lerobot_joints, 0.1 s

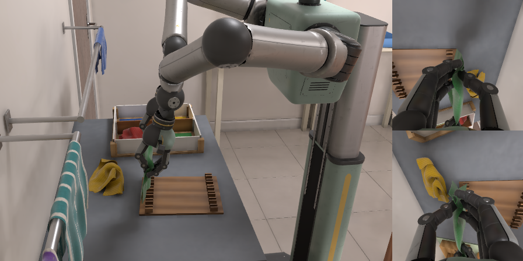R joints 110 12 -124 110 -58 -7 11, 515 -51 163, 27 -2 -96, -96 10 -27, 0, tips 0 -8 143, 23 3 145, 0 10 148, -23 3 144. L joints 107 29 -123 113 -58 -10 -16, 532 136 158, 26 -2 -97, 96 -11 26, 0, tips 0 9 143, 23 -1 145, 0 -9 147, -23 -2 145. Torso joints 802. Base. Camera 572 1188 800, -15 -89 -44, -99 15 3
{"right_j1.pos": 109.9, "right_j2.pos": 11.6, "right_j3.pos": -124.3, "right_j4.pos": 109.9, "right_j5.pos": -58.0, "right_j6.pos": -6.8, "right_j7.pos": 10.9, "right_grip.pos": 0, "right_thumb_x.pos": 0.0, "right_thumb_y.pos": -7.6, "right_thumb_z.pos": 142.9, "right_index_x.pos": 23.0, "right_index_y.pos": 3.3, "right_index_z.pos": 145.2, "right_middle_x.pos": 0.0, "right_middle_y.pos": 9.6, "right_middle_z.pos": 147.5, "right_ring_x.pos": -23.0, "right_ring_y.pos": 3.4, "right_ring_z.pos": 144.5, "left_j1.pos": 106.9, "left_j2.pos": 29.2, "left_j3.pos": -123.1, "left_j4.pos": 112.6, "left_j5.pos": -58.0, "left_j6.pos": -10.0, "left_j7.pos": -16.3, "left_grip.pos": 0, "left_thumb_x.pos": 0.0, "left_thumb_y.pos": 8.9, "left_thumb_z.pos": 143.0, "left_index_x.pos": 23.0, "left_index_y.pos": -0.7, "left_index_z.pos": 144.6, "left_middle_x.pos": 0.0, "left_middle_y.pos": -9.0, "left_middle_z.pos": 146.9, "left_ring_x.pos": -23.0, "left_ring_y.pos": -2.0, "left_ring_z.pos": 145.0, "t1.pos": 801.9, "forward.pos": 0.0, "left.pos": 0.0, "turn_left.pos": 0.0}

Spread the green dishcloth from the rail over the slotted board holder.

{"right_j1.pos": 109.5, "right_j2.pos": 11.7, "right_j3.pos": -124.5, "right_j4.pos": 109.9, "right_j5.pos": -57.8, "right_j6.pos": -7.2, "right_j7.pos": 10.8, "right_grip.pos": 0, "right_thumb_x.pos": 0.0, "right_thumb_y.pos": -4.2, "right_thumb_z.pos": 140.9, "right_index_x.pos": 23.0, "right_index_y.pos": 3.3, "right_index_z.pos": 145.5, "right_middle_x.pos": 0.0, "right_middle_y.pos": 1.7, "right_middle_z.pos": 144.4, "right_ring_x.pos": -23.0, "right_ring_y.pos": 3.2, "right_ring_z.pos": 144.3, "left_j1.pos": 106.5, "left_j2.pos": 29.1, "left_j3.pos": -123.1, "left_j4.pos": 112.6, "left_j5.pos": -57.8, "left_j6.pos": -10.4, "left_j7.pos": -16.3, "left_grip.pos": 0, "left_thumb_x.pos": 0.0, "left_thumb_y.pos": 6.0, "left_thumb_z.pos": 141.7, "left_index_x.pos": 23.0, "left_index_y.pos": -0.8, "left_index_z.pos": 145.2, "left_middle_x.pos": 0.0, "left_middle_y.pos": -3.6, "left_middle_z.pos": 144.5, "left_ring_x.pos": -23.0, "left_ring_y.pos": -1.7, "left_ring_z.pos": 144.6, "t1.pos": 801.9, "forward.pos": 0.0, "left.pos": 0.0, "turn_left.pos": 0.0}
